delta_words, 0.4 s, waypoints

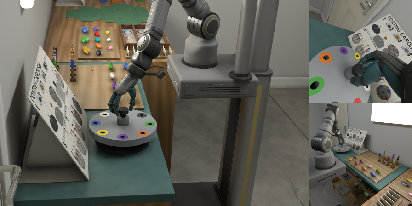R -68 672 1366, 0 100 1, -77 1 -63, 42, tips 12 12 104, 18 66 105, 3 67 105. Base. Camera 785, 2 43 90, 100 -5 0

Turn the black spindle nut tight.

R left 1 up 1 near 1 ccw 54t500500500i500501500m500500500 B500500500
